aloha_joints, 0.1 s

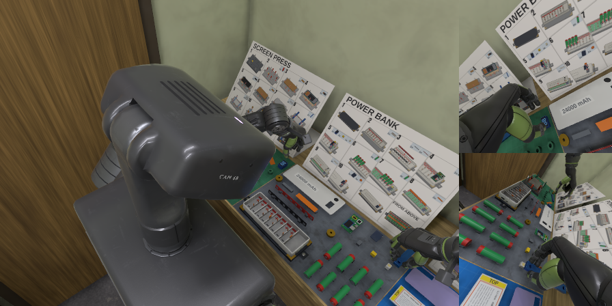R joints 67 40 -74 60 110 -69 -75, 557 -223 63, 0 0 -100, 9 100 0, 12, tips 15 32 124, 24 59 125, 6 60 125, -10 43 56, -22 42 51. L joints 45 32 -38 94 27 -83 39, 584 217 113, 0 0 -100, -100 -9 0, 36, tips 15 -21 124, 24 -72 125, 6 -72 125, -10 -40 66, -21 -39 60. Torso joints 459. Base. Camera -50 -223 862, 44 54 -72, 78 -62 1
[0.780, 0.556, -0.659, 1.649, 0.476, -1.454, 0.680, 0.38, 0.015, -0.021, 0.124, 0.024, -0.072, 0.125, 0.006, -0.072, 0.125, -0.010, -0.040, 0.066, -0.021, -0.039, 0.060, 1.176, 0.690, -1.289, 1.055, 1.918, -1.208, -1.302, 0.13, 0.015, 0.032, 0.124, 0.024, 0.059, 0.125, 0.006, 0.060, 0.125, -0.010, 0.043, 0.056, -0.022, 0.042, 0.051, 0.459, 0.000, 0.000, 0.000]

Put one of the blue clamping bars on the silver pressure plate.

[0.780, 0.555, -0.659, 1.648, 0.476, -1.453, 0.679, 0.38, 0.015, -0.022, 0.124, 0.024, -0.072, 0.126, 0.006, -0.071, 0.125, -0.010, -0.040, 0.066, -0.021, -0.039, 0.060, 1.178, 0.779, -1.286, 1.257, 1.897, -1.185, -1.177, 0.00, 0.017, 0.058, 0.114, 0.021, 0.046, 0.120, 0.006, 0.048, 0.120, -0.010, 0.043, 0.056, -0.022, 0.042, 0.051, 0.459, 0.000, 0.000, 0.000]
